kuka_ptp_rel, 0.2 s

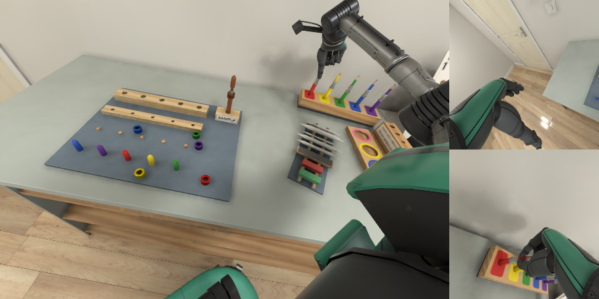R joints 84 78 -60 70 43 -82 44, 498 -708 935, -19 -18 -96, 50 -86 6, 0, tips 15 39 124, 16 57 126, 7 45 63, -11 43 56, -22 42 51. L joints 147 48 -77 81 83 -115 44, 485 288 1289, 0 0 -100, -95 -30 0, 96, tips 15 12 123, 21 -106 124, 4 -106 125, -13 -107 122, -28 -104 102. Torso joints 169. Base. Head -32 39. Camera 166 -46 1207, 50 -42 -76, -52 -84 12

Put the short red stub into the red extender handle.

R: PTP_REL {A1 0.81, A2 -0.19, A3 0.49, A4 -0.10, A5 -0.33, A6 -0.92, A7 -0.79}
R: GRIP(0.4)
R: SET_thumb({thumb_x 0.0, thumb_y -3.2, thumb_z 0.8})
R: SET_index({index_x 0.0, index_y 2.1, index_z 0.6})
L: PTP_REL {A1 0.00, A2 0.12, A3 0.02, A4 0.09, A5 0.02, A6 0.00, A7 -0.01}
